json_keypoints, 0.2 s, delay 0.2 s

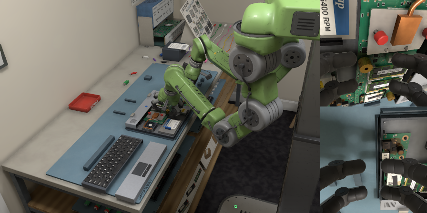R 435 -175 917, 32 -1 -95, 1 100 0, 16, tips 18 -16 131, 18 16 131, -18 16 131, -18 -16 131. L 480 -28 888, 32 -29 -90, 95 12 30, 38, tips 18 27 131, 18 -27 131, -18 -27 131, -18 27 130. Base. Camera -37 1088 1726, 36 -75 -55, -91 -40 -6
{"right": {"points": [397.0, -174.4, 1031.0, 434.8, -193.1, 917.3, 435.2, -157.1, 917.2], "thumb": [18.2, -15.9, 131.0], "index": [18.4, 16.1, 130.7], "middle": [-18.4, 15.8, 130.7], "ring": [-18.4, -15.8, 130.6]}, "left": {"points": [441.4, 5.9, 995.8, 507.5, -24.9, 896.2, 452.8, -32.0, 878.8], "thumb": [18.4, 27.1, 130.9], "index": [18.4, -26.7, 130.6], "middle": [-18.4, -26.7, 130.7], "ring": [-18.4, 26.9, 130.5]}, "base": [0.0, 0.0, 0.000]}

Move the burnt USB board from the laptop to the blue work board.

{"right": {"points": [390.3, -158.6, 1024.8, 435.2, -177.3, 913.7, 435.3, -141.2, 913.5], "thumb": [18.3, -15.9, 130.5], "index": [18.4, 15.7, 130.7], "middle": [-18.4, 15.9, 130.7], "ring": [-18.4, -15.2, 130.7]}, "left": {"points": [434.9, 5.5, 984.4, 508.3, -24.7, 889.9, 455.0, -31.7, 868.5], "thumb": [18.4, 26.9, 131.7], "index": [18.4, -26.8, 130.5], "middle": [-18.4, -26.8, 130.6], "ring": [-18.4, 27.0, 130.4]}, "base": [-0.1, 0.0, 0.000]}
